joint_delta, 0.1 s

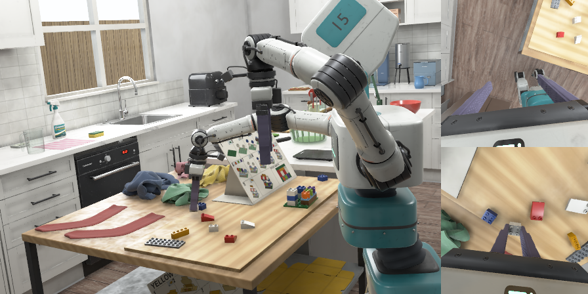R joints 97 40 -113 51 -74 69 4, 638 -399 53, 17 1 -99, -7 100 0, 30. L joints 154 40 -112 104 141 -101 60, 326 181 371, 0 0 -100, 0 -100 0, 128. Torso joints 374. Base. Camera 260 1450 657, 14 -97 -20, -99 -12 -8

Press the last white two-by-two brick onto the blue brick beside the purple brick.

R526546496577486503499489 L501500501501501500501500 B500500500
